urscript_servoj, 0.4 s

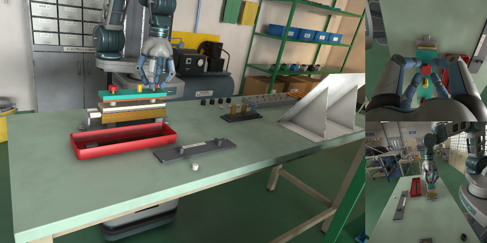R joints 104 -113 15 97 0 68 49, 396 -97 152, 0 0 -100, 78 -63 0, 38, tips 0 -29 157, 29 0 157, 0 28 158, -29 0 158. Torso joints 529. Base. Camera 1212 -486 404, -77 50 -40, 49 86 14
servoj([1.8101, -1.9805, 0.2536, 1.6930, -0.0012, 1.1949, 0.8533])
rq_move(194)
set_thumb([0.000, -0.029, 0.157])
set_index([0.029, 0.000, 0.157])
set_middle([0.000, 0.028, 0.158])
set_ring([-0.029, 0.000, 0.158])
set_torso([0.529])
set_base([0.000, 0.000, 0.0000])

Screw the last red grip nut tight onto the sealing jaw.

servoj([1.7299, -1.9122, 0.2102, 1.7534, -0.0051, 1.1796, -0.0646])
rq_move(193)
set_middle([0.000, 0.029, 0.157])
set_ring([-0.028, 0.000, 0.158])
set_base([0.000, 0.000, -0.0003])
